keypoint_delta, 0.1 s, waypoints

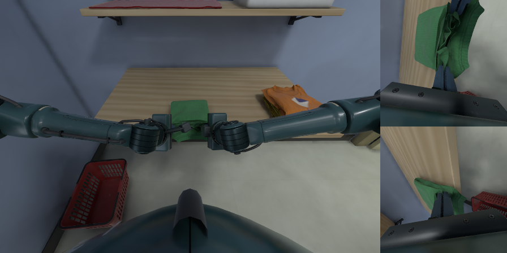R 65 395 387, -18 63 75, 1 77 -64, 2. L -68 395 382, 19 64 75, 0 76 -65, 4. Base. Head 0 45. Camera 1199, 0 71 71, 100 0 0

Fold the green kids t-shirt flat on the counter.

R500503495500499501500505495 L500503493500505495500499501 E501499
